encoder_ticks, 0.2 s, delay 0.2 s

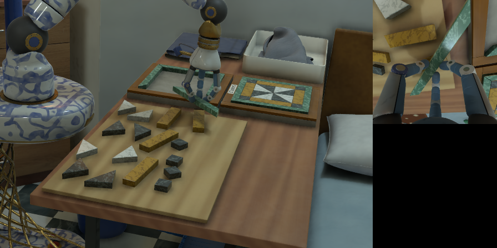R joints -46 41 -43 92 26 63 -49, 523 126 78, -7 -7 -100, 70 71 -9, 22, tips 0 -22 146, 14 11 145, -14 11 145. Torso joints 466. Base. Camera 831 -1498 723, -19 90 -40, 97 24 7
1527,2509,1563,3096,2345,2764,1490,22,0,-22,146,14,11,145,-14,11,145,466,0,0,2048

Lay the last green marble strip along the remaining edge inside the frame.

1384,2429,1637,3185,2249,2698,1366,7,0,-14,144,11,7,143,-11,7,143,466,0,0,2048
